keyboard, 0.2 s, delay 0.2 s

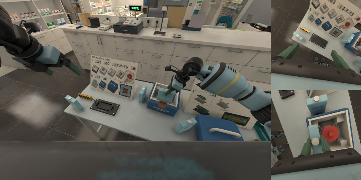R 199 424 381, -30 95 11, 38 1 93, 30. L -299 225 312, 0 91 42, 100 0 -1, 110. Base. Head 0 47. Camera 620, 0 73 68, 100 0 0

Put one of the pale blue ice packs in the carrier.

R> f14 x11
